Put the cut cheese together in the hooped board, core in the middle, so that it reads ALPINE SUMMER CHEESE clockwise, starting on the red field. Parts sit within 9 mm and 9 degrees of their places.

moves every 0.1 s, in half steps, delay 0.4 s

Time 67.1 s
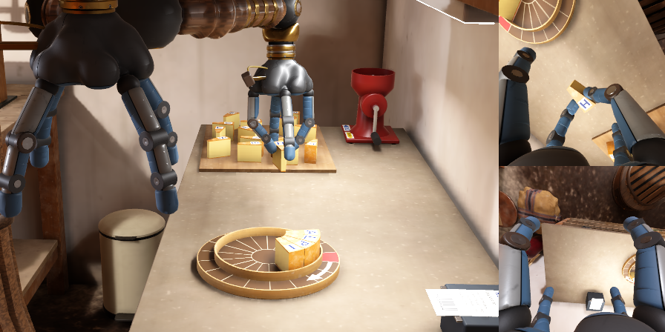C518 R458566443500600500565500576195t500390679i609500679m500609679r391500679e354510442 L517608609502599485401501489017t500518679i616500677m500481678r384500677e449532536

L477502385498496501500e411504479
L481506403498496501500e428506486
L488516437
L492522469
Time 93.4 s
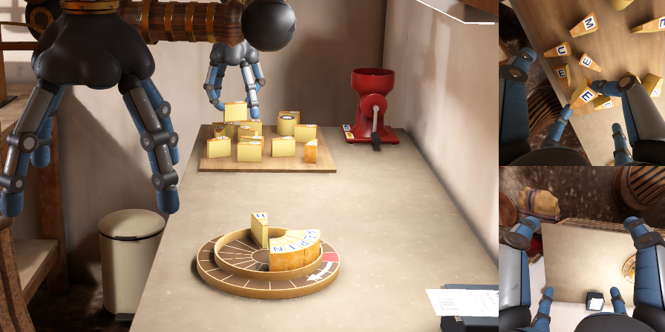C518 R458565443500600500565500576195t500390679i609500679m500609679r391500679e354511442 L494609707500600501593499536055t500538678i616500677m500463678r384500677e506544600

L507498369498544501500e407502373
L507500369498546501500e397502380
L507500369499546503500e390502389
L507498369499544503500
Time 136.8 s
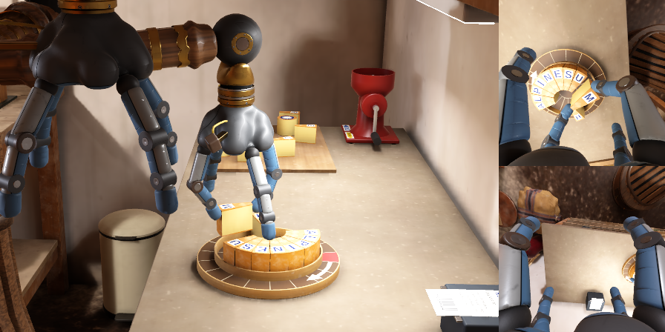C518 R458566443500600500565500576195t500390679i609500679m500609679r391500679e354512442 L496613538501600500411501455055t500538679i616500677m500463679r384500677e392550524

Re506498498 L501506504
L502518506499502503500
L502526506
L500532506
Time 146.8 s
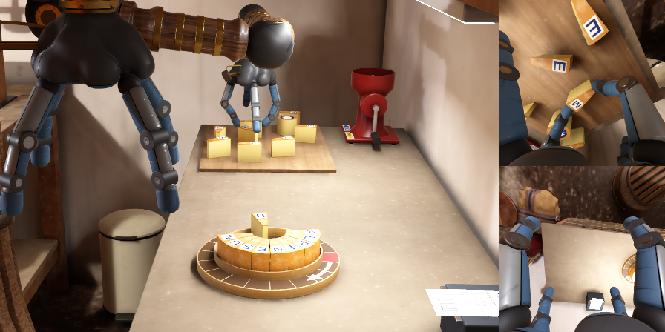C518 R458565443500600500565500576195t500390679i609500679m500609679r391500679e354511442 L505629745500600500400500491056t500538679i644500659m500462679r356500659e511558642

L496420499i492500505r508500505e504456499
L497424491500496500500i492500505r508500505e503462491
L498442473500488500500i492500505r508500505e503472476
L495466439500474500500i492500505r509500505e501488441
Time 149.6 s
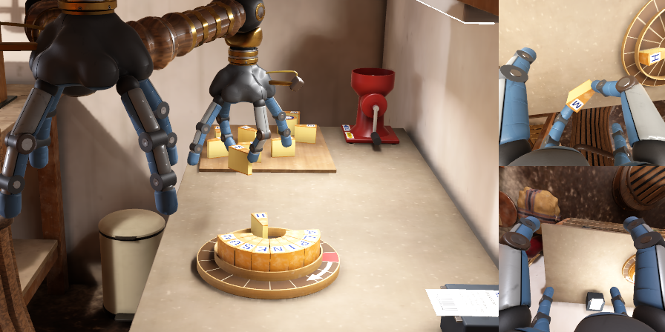C518 R458565442500600500565500576195t500390679i609500679m500609679r391500679e354510442 L498608599500600500568500427055t500538679i616500677m500463679r384500677e424549527

L493500382497448499500e436504498
L494498386498450501500e447498499
L495504396498452501500e462498500
L497512421497464499500
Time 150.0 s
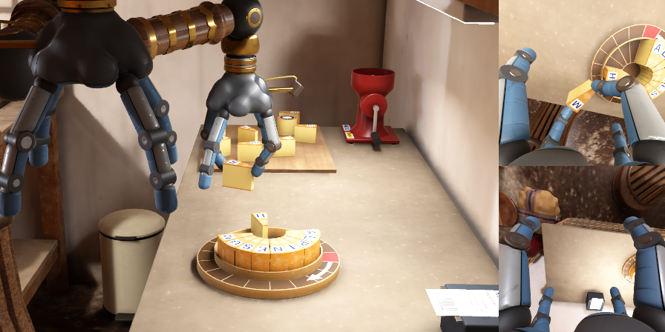C518 R457566442500600500565500576195t500390679i609500679m500609679r391500679e354511442 L496608575500600500590500456055t500538679i616500677m500463679r384500677e404550524

L500520454497478499500
L501518483
L500508500t500490496m500511496
L501500504498500501500
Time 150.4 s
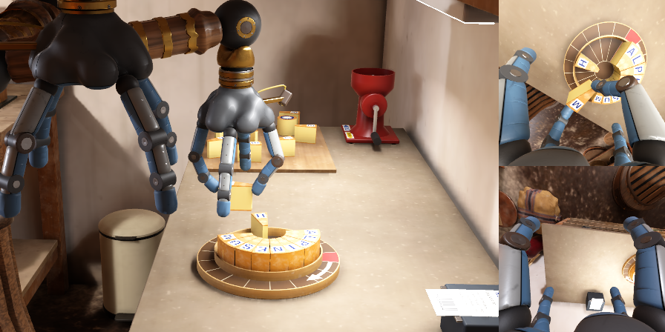C518 R457566442500600500565500576195t500390679i609500679m500609679r391500679e354511442 L495609550500600501600500492055t500538679i616500677m500463679r384500677e394550524

hold
hold
L499500503
hold
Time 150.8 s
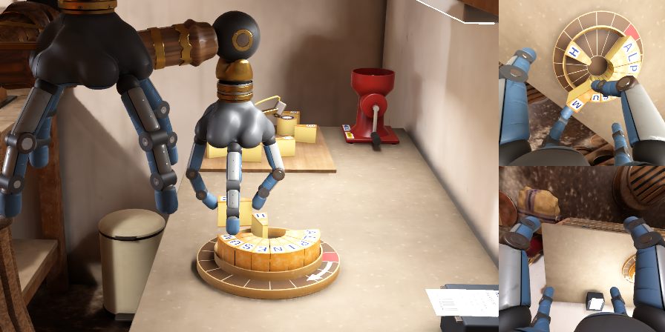C518 R458566443500600500565500576195t500390679i609500679m500609679r391500679e354511442 L495612545500600500600500499055t500538679i616500677m500463679r384500677e393551524

L500500506
hold
hold
hold
L499514503
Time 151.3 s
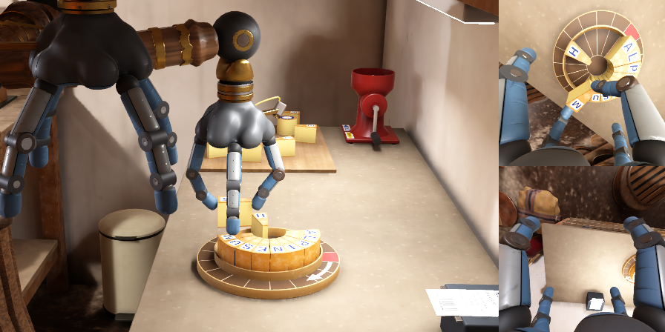C518 R457566442500600500565500576195t500390679i609500679m500609679r391500679e354511442 L495612546500600500600500499055t500537679i616500677m500463679r384500677e393551524

L498528501499498498500
L498532501
L499532503
L501532502
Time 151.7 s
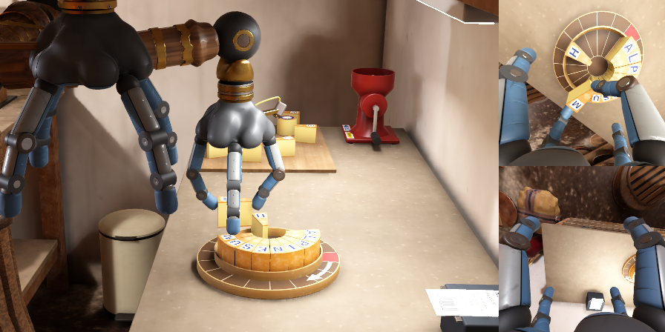C518 R457566442500600500565500576195t500390679i609500679m500609679r391500679e354511442 L495614546500600500600500499055t500537679i616500677m500463679r384500677e393552524

L500530500
L500526500
L498522501e501510502
L500514500e504502501
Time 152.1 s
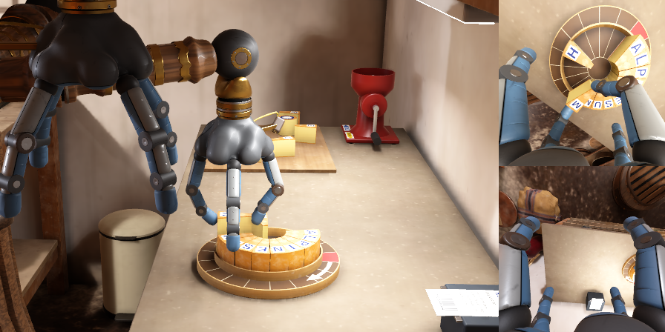C518 R457566442500600500565500576195t500390679i609500679m500609679r391500679e354511442 L495621545501600500600499500055t500537679i616500677m500463679r384500677e393557525

L501508502
L499504503
L499500503
hold
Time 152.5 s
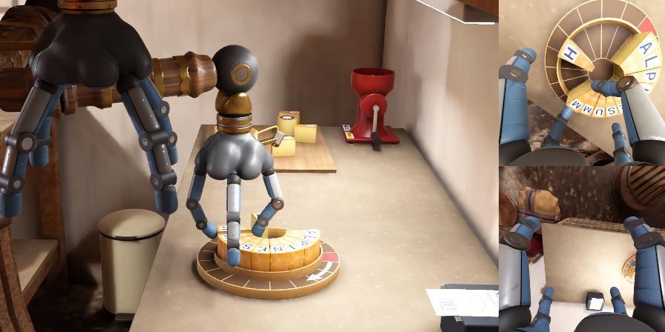C518 R457565442500600500565500576195t500390679i609500679m500609679r391500679e354511442 L495626545501600500600499500055t500537679i616500677m500463679r384500677e392559525

hold
Lt500496498m500506498
Lt500501500m500501500
Lm500499500
Lt500501500m500498500
Lt500502500m500498500
Lt500503500m500497500
Lt500504500i513500494m500496500r488500494
Li517500491r483500491
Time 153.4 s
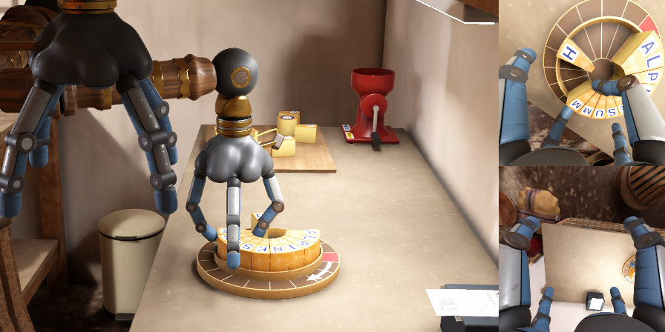C518 R457566442500600500565500576195t500390679i609500679m500609679r391500679e354511442 L495627545501600500600499500059t500539679i616500677m500461679r384500677e392560525

Li517500490r480500487
Li516500489r485500489
L501490502i514500490r487500490
L499476503i510500492r491500493
L499456504
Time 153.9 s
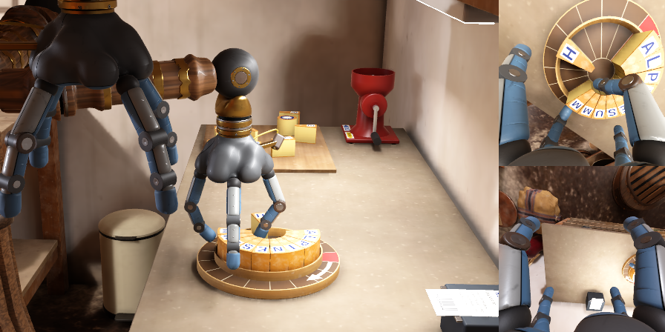C518 R457566442500600500565500576195t500390679i609500679m500609679r391500679e354511442 L495627545501600500600499500067t500544679i629500670m500457679r371500670e392560525

L500436506
L502442525500504500500r499500499
L502470550501508502500r499500499e522482497
L504492581503510501500
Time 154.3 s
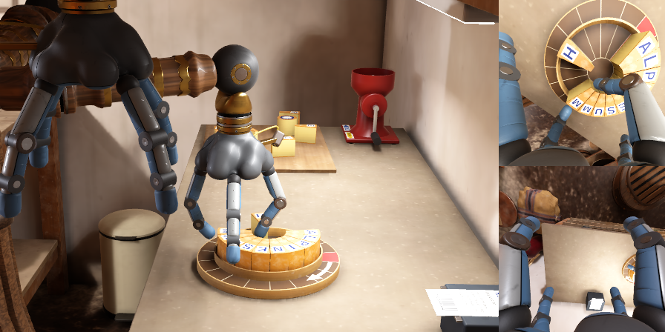C518 R457566442500600500565500576195t500390679i609500679m500609679r391500679e354511442 L495624545501600500600499500068t500544679i644500659m500457679r356500659e392557525

L507498609502514499500
L505500625502516499500
L505500629503516501500e566506501
L505498629503518501500e575504505
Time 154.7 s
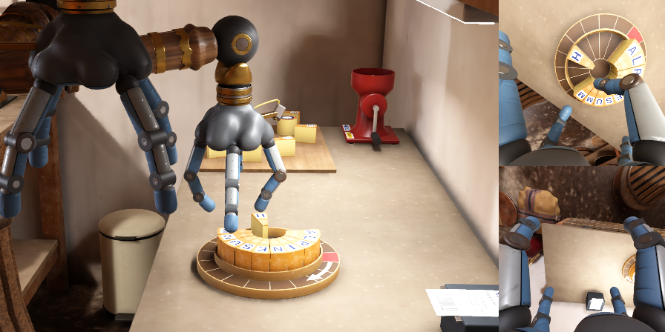C518 R457565442500600500565500576195t500390679i609500679m500609679r391500679e354511442 L495614552501600500600499495068t500544679i645500658m500457679r354500658e396553524

L505498629503518501500e582504507
L505500629504516499500
L507500628504516499500
L507498628503516501500
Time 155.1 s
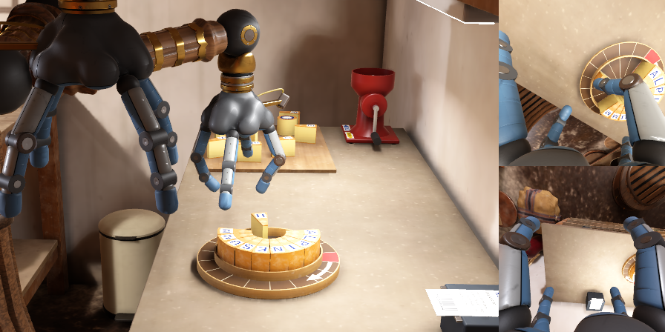C518 R457566443500600500565500576195t500390679i609500679m500609679r391500679e354511442 L496614579501600501599499483068t500544679i646500658m500457679r354500658e410554525

L505500629503518501500
L505500629504518499500
L505500629504516499500e612504553
L505500629502516499500
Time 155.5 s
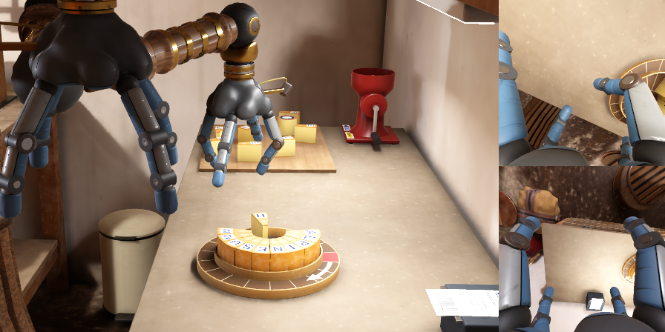C518 R457566442500600500565500576195t500390679i609500679m500609679r391500679e354511442 L498614607502600502595499470068t500544679i646500658m500457679r354500658e433555529

L505500629502518499500
L505500629504518499500
L504500627504516499500
L504500627504516499500e595500595
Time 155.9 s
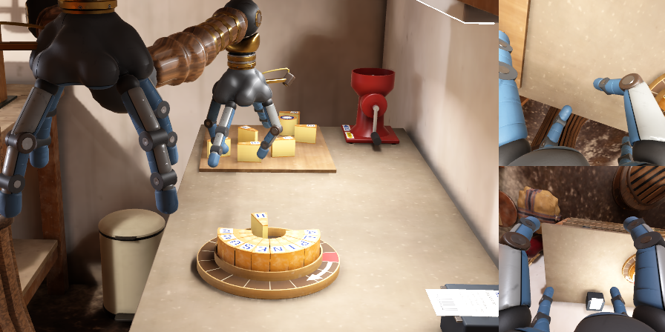C518 R457565442500600500565500576195t500390679i609500679m500609679r391500679e354511442 L499614635502600503590499457068t500544679i646500658m500457679r354500658e460556542

L504498627504518499500
L504498627504518499500
L504498627503516497500
L504500627503516497500
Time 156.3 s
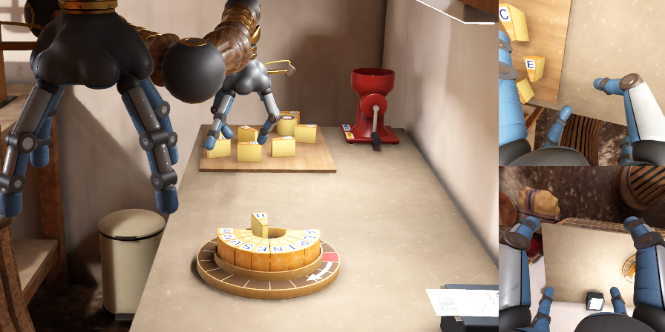C518 R458566443500600500565500576195t500390679i609500679m500609679r391500679e354511442 L500614667503600504583500444068t500544679i646500658m500457679r354500658e485556563

L503500625503518497500e551498616
L502498621504516499500e541494611
L502498615504514499500
L503506592501512497500
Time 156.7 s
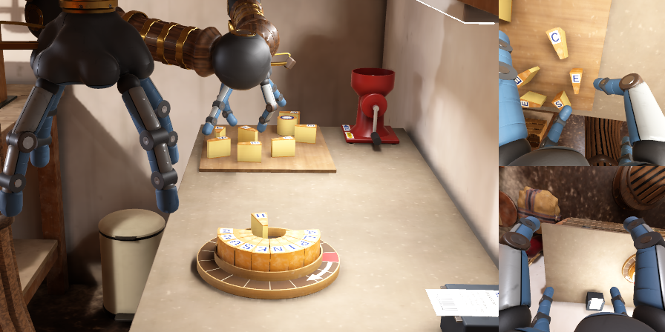C518 R458565443500600500565500576195t500390679i609500679m500609679r391500679e354511442 L501614692504600504575499434068t500544679i646500658m500457679r354500658e502556591

L500520559501508497500
L501530529503504497500
L501530508504502499500
L497520499
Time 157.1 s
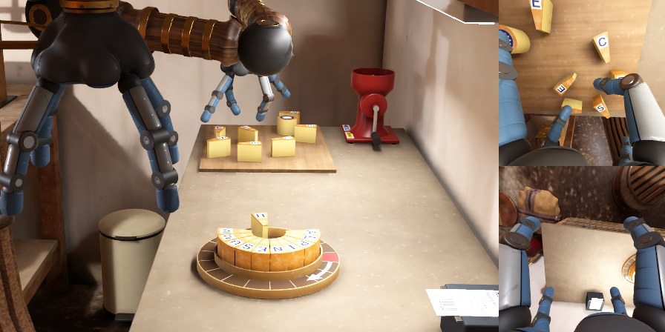C518 R458565443500600500565500576195t500390679i609500679m500609679r391500679e354511442 L502614719505600504567500426068t500544679i646500658m500457679r354500658e510555616

L497508499
hold
hold
hold
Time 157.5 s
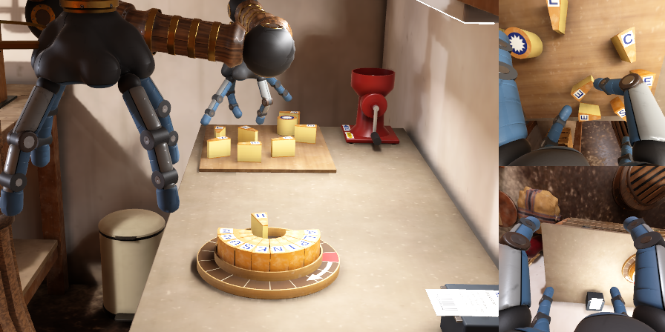C518 R458566443500600500565500576195t500390679i609500679m500609679r391500679e354511442 L503621725506600505564500423068t500544679i646500658m500457679r354500658e510559619

hold
hold
L497496497
L496496495
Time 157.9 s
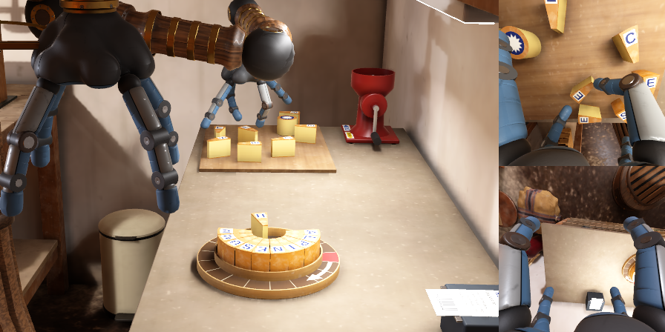C518 R458565443500600500565500576195t500390679i609500679m500609679r391500679e354511442 L503622725506600505564500423068t500544679i646500658m500457679r354500658e510560619

L497496497
hold
L498498501
hold
L498508501
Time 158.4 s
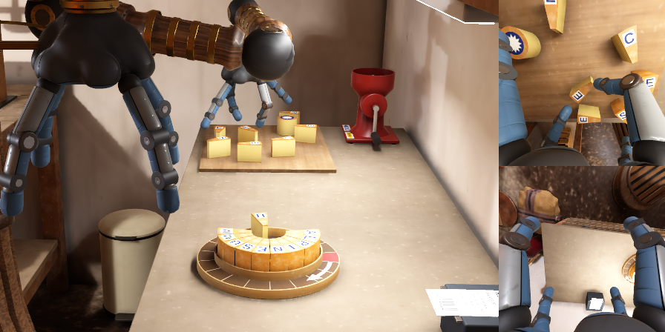C518 R458565443500600500565500576195t500390679i609500679m500609679r391500679e354511442 L503621724506600505564500423068t500544679i646500658m500457679r354500658e509560618

L498522501
L500528500
L499526498e497508497
L497520499
L498512501499500498500
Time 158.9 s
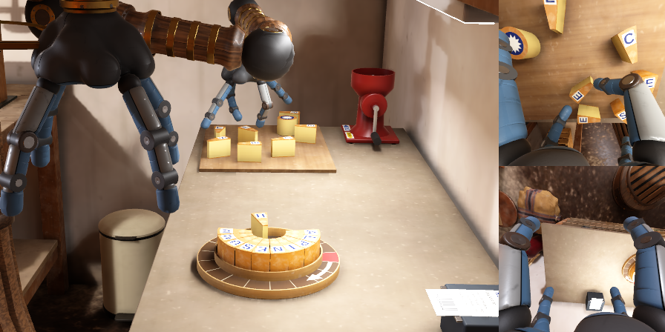C518 R458565443500600500565500576195t500390679i609500679m500609679r391500679e354511442 L503623724506600505564500423068t500544679i646500658m500457679r354500657e509561618

hold
hold
L497498499
hold
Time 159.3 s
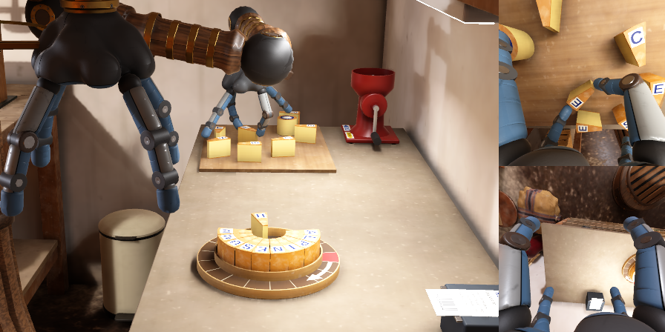C518 R458565443500600500565500576195t500390679i609500679m500609679r391500679e354511442 L503628724506600505564500423068t500544679i646500658m500457679r354500657e509563618

Lt500498500m500502500
Lt500495500m500506500
Lt500495500
Lt500495500m500506500
Lt500495500m500506500
Lt500498499m500504498r501500501
Lt500495497i495500504m500509496r505500504
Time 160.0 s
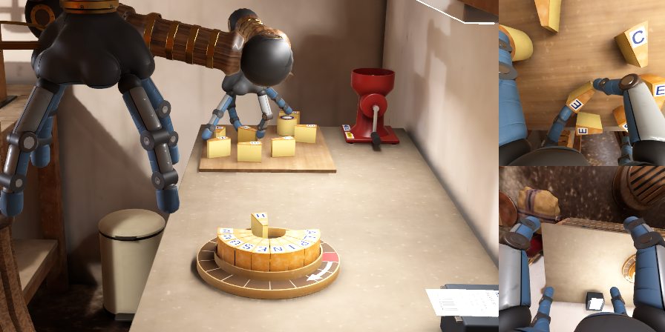C518 R458565443500600500565500576195t500390679i609500679m500609679r391500679e354511442 L503629724507600505564500423059t500540679i646500658m500461679r354500657e509563618

Lt500492496i492500506m500513494r508500506
Li492500506r508500506
L496484501i492500506r508500506
L496464501t500492497i492500506r508500506
L497440499i492500505r508500505
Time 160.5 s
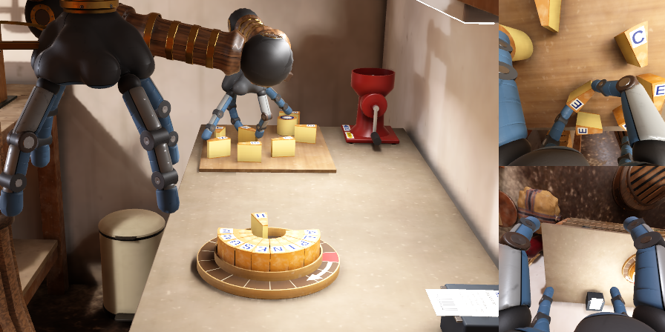C518 R458565443500600500565500576195t500390679i609500679m500609679r391500679e354511442 L503629724507600505564500423056t500538679i643500660m500463679r357500660e509563618

L497420499i492500505r508500505
L495422491i492500505r508500505e504458486
L494438477500498500500i492500505r508500505
L496464444498496501500i491500505r508500504
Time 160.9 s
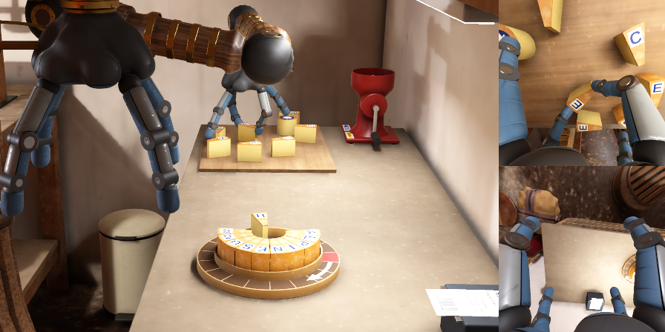C518 R458565443500600500565500576195t500390679i609500679m500609679r391500679e354511442 L503624724507600505564500423055t500538679i633500668m500463679r367500667e510559619

L496486411498492501500i492500504r509500504
L494498386500490500500e464508379
L492498374501490502500e451508364
L491498370499488503500e440510364
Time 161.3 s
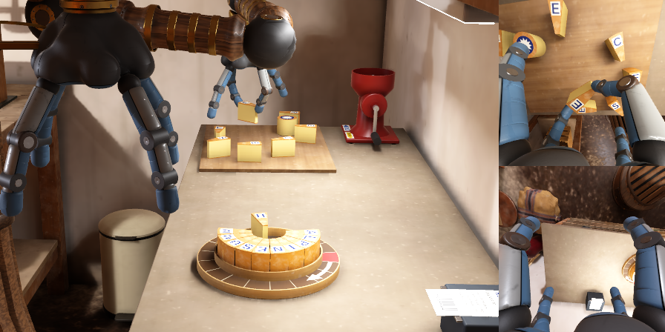C518 R458565443500600500565500576195t500390679i609500679m500609679r391500679e354511442 L503609720507600505565499424055t500538679i623500673m500463679r377500673e509552613

L491500370498488501500e429512368
L491498370498490501500e417510369
L493498370498490501500e406508373
L493498372498488501500e395512379
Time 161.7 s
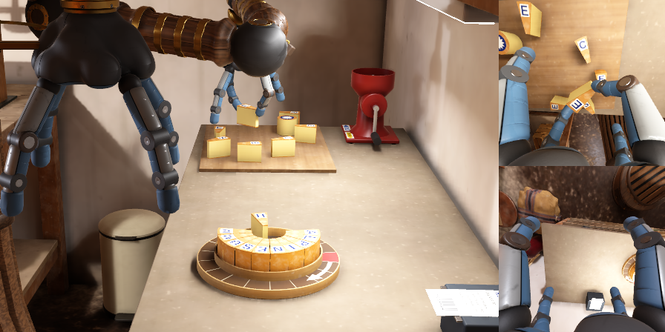C518 R458566443500600500565500576195t500390679i609500679m500609679r391500679e354511442 L502609695506600506571500429055t500538679i617500677m500463679r384500676e499554585

L493498372498488501500e388508391
L493498372498490501500
L493500372498490501500
L495498371498490501500
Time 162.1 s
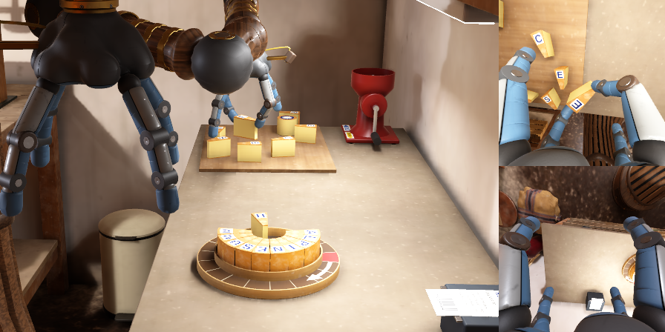C518 R458566443500600500565500576195t500390679i609500679m500609679r391500679e354511442 L501609666506600507577500436055t500538679i617500677m500463679r384500676e479556558

L493500372498490501500e369504434
L494500373498490501500
L494498373498488501500
L496498373498488501500
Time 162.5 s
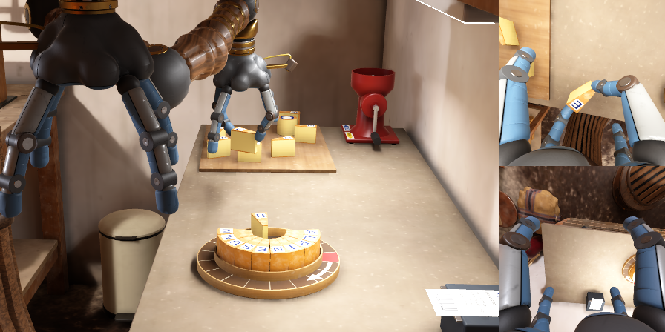C518 R458566442500600500565500576195t500390679i609500679m500609679r391500679e354511442 L500608637505600507582500443055t500538679i617500677m500463679r384500676e451559537

L496500373497490499500e396500479
L497500375497490499500e405498485
L495498375497490499500e417498492
L494498373496490501500e429498494
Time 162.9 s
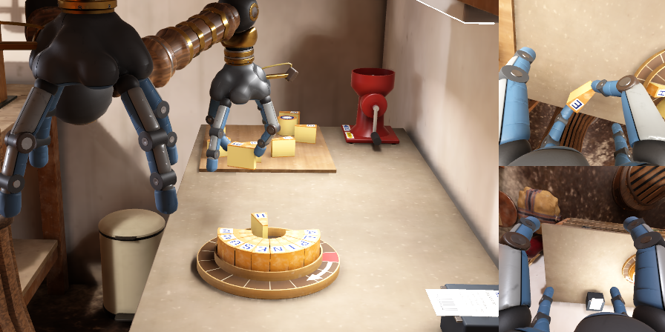C518 R457566442500600500565500576195t500390679i609500679m500609679r391500679e354511442 L498608608504600508587500450055t500538679i617500677m500463679r384500676e423561528

L496498373496490501500e440498497
L497502383497490499500e451494499
L498506398497490499500
L498512429
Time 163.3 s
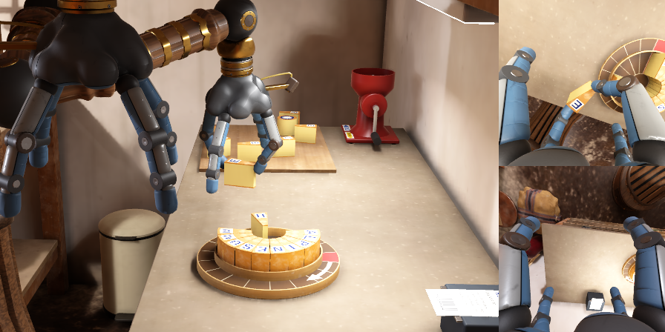C518 R457566442500600500565500576195t500390679i609500679m500609679r391500679e354511442 L497608579504600508591500458055t500538679i617500677m500463678r384500676e403561525

L501520464498498501500
L503516489
L503506501
L499500504497500499500
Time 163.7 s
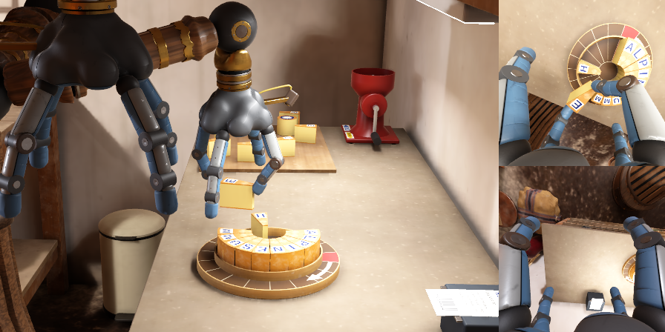C518 R457566442500600500565500576195t500390679i609500679m500609679r391500679e354511442 L496610552504600508594500465055t500538679i617500677m500463678r384500676e393561525

hold
hold
L499510504
L499526504
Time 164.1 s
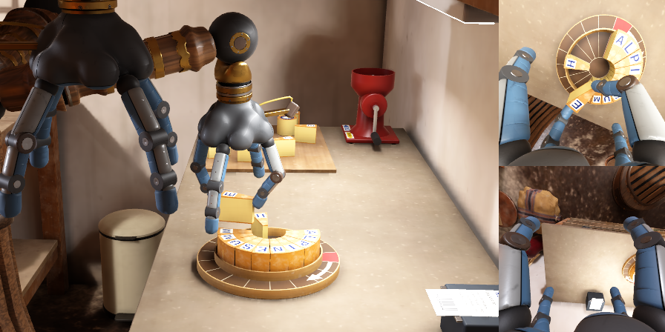C518 R458566442500600500565500576195t500390679i609500679m500609679r391500679e354511442 L496612550503600508594500465055t500538679i617500677m500463678r384500676e393562525

L499534504
L499532503
L498530501
L500530500
